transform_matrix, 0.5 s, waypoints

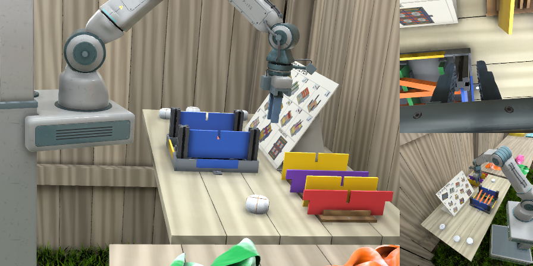R 487 -348 166, -1 1 -100, -36 -93 -1, 26. Base. Camera -481 -1554 544, 50 82 -28, 86 -50 8
matrix: 0.934 -0.357 -0.008 0.487 -0.357 -0.934 0.011 -0.348 -0.011 -0.007 -1.000 0.166; gripper: 0.026
base: 0.000 0.000 0.000

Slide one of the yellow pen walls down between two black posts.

matrix: 0.934 -0.357 -0.003 0.561 -0.357 -0.934 0.006 -0.463 -0.005 -0.004 -1.000 0.142
